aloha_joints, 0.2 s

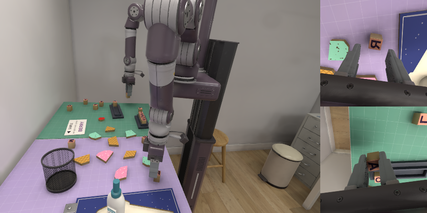R joints 17 23 56 101 14 -1 -56, 303 -263 993, 0 0 -100, -43 90 0, 23. L joints 67 42 46 112 0 -19 -76, 139 378 946, 0 -1 -100, 15 99 -1, 49. Torso joints 923. Base. Camera 196 852 1392, -10 -91 -39, -99 6 11
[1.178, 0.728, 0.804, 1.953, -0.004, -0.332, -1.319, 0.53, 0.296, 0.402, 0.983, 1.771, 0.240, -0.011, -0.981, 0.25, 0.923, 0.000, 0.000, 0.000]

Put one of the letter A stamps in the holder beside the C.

[1.178, 0.728, 0.804, 1.953, -0.005, -0.332, -1.319, 0.53, 0.260, 0.487, 0.826, 1.837, 0.422, -0.006, -0.778, 0.00, 0.923, 0.000, 0.000, 0.000]
